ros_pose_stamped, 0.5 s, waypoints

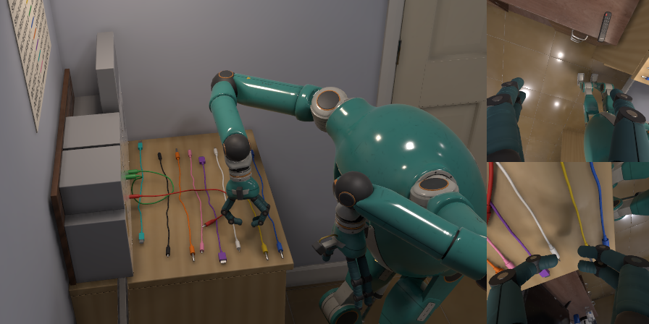R 381 -145 58, -2 22 -97, -83 54 14, 26, tips 0 -22 129, 12 21 131, -12 21 130. L 366 311 261, 0 0 -100, 0 -100 0, 126, tips 0 75 145, 12 -74 147, -12 -74 147. Base. Camera 980 1171 1305, -33 -74 -58, -91 42 -1
right_pose: {position: {x: 0.3814, y: -0.1453, z: 0.0577}, orientation: {x: -0.469, y: 0.876, z: 0.103, w: 0.045}}
right_gripper: {position: 0.0261}
right_thumb: {thumb_x: 0.0000, thumb_y: -0.0221, thumb_z: 0.1289}
right_index: {index_x: 0.0115, index_y: 0.0211, index_z: 0.1307}
right_middle: {middle_x: -0.0115, middle_y: 0.0210, middle_z: 0.1305}
left_pose: {position: {x: 0.3658, y: 0.3113, z: 0.2614}, orientation: {x: 1.000, y: 0.001, z: 0.001, w: 0.000}}
left_gripper: {position: 0.1261}
left_thumb: {thumb_x: 0.0000, thumb_y: 0.0751, thumb_z: 0.1454}
left_index: {index_x: 0.0115, index_y: -0.0740, index_z: 0.1466}
left_middle: {middle_x: -0.0115, middle_y: -0.0740, middle_z: 0.1466}
base: {forward: 0.0000, left: 0.0000, turn_left: 0.000}

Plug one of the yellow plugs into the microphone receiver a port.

right_pose: {position: {x: 0.3559, y: -0.0821, z: 0.0450}, orientation: {x: -0.538, y: 0.838, z: 0.072, w: 0.057}}
right_gripper: {position: 0.0263}
right_index: {index_x: 0.0115, index_y: 0.0212, index_z: 0.1306}
right_middle: {middle_x: -0.0115, middle_y: 0.0209, middle_z: 0.1312}
left_pose: {position: {x: 0.3658, y: 0.3111, z: 0.2614}, orientation: {x: 1.000, y: 0.001, z: 0.001, w: 0.001}}
